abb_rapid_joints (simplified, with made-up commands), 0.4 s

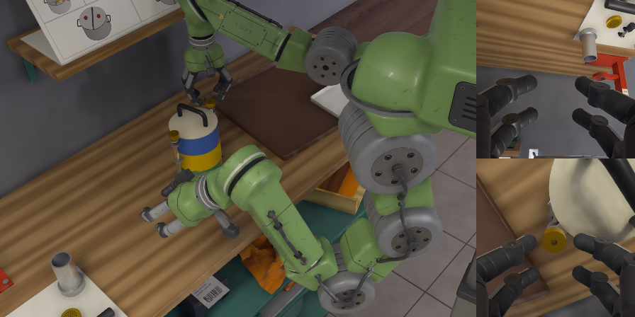R joints -13 30 56 26 120 143 87, 632 -86 199, 5 -5 -100, 65 76 -1, 34, tips 19 -25 147, 18 25 147, -18 25 146, -18 -25 147. L joints 39 -15 33 140 150 147 16, 421 322 276, 75 1 -67, -2 100 0, 35, tips 18 26 147, 18 -26 146, -18 -26 146, -18 26 146. Torso joints 740. Base. Camera -103 784 997, 45 -59 -67, -83 -56 -6
T_ROB_R: MoveAbsJ [-13.0,30.2,55.8,26.4,120.5,142.5,86.6], v10, fine, tool0;
T_ROB_R: g_MoveTo 34.3;
T_ROB_R: Set_thumb [18.7,-25.2,146.8];
T_ROB_R: Set_index [18.4,25.1,146.5];
T_ROB_R: Set_middle [-18.4,24.9,146.5];
T_ROB_R: Set_ring [-18.4,-25.0,146.8];
T_ROB_L: MoveAbsJ [38.6,-15.3,32.9,139.5,150.0,147.4,15.5], v10, fine, tool0;
T_ROB_L: g_MoveTo 35.5;
T_ROB_L: Set_thumb [18.4,25.8,146.6];
T_ROB_L: Set_index [18.4,-25.7,146.5];
T_ROB_L: Set_middle [-18.4,-25.7,146.5];
T_ROB_L: Set_ring [-18.4,25.7,146.5];
Set_torso [739.6];
Set_base [0.0,0.0,0.0];

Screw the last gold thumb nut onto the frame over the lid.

T_ROB_R: MoveAbsJ [-12.9,29.3,60.7,20.3,129.4,134.9,41.6], v80, fine, tool0;
T_ROB_R: Set_thumb [18.7,-25.9,146.7];
T_ROB_R: Set_index [18.4,25.7,146.4];
T_ROB_R: Set_middle [-18.4,25.2,146.6];
T_ROB_R: Set_ring [-18.4,-25.3,146.8];
T_ROB_L: g_MoveTo 36.0;
T_ROB_L: Set_thumb [18.4,26.4,146.9];
T_ROB_L: Set_index [18.4,-25.8,147.0];
T_ROB_L: Set_middle [-18.4,-25.8,147.0];
T_ROB_L: Set_ring [-18.4,25.8,147.0];
Set_base [0.1,0.1,0.0];
